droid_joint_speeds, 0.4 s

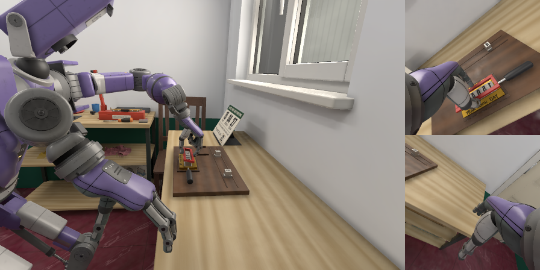R joints 36 72 10 136 60 -83 40, 440 -310 108, 0 0 -100, 100 0 0, 96, tips 15 -12 123, 21 106 124, 4 106 125, -13 107 122. L joints 134 52 -104 112 70 -71 69, 531 175 68, -23 -2 -97, -97 -6 23, 21, tips 15 -23 124, 15 -72 125, 6 -45 63, -11 -43 56. Torso joints 291. Camera 528 -614 372, 7 96 -28, 100 -6 4

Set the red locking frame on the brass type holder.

[0.00, 0.00, 0.00, 0.00, 0.00, 0.00, 0.00, 0.00, 0.000, 0.000, 0.000, 0.000, 0.000, 0.000, 0.000, 0.000, 0.000, 0.000, 0.000, 0.000, -0.06, 0.09, -0.03, 0.23, -0.38, 0.06, 0.22, 0.94, 0.000, 0.000, 0.000, 0.000, 0.000, 0.000, 0.000, 0.000, 0.000, 0.000, 0.000, 0.000, 0.000]
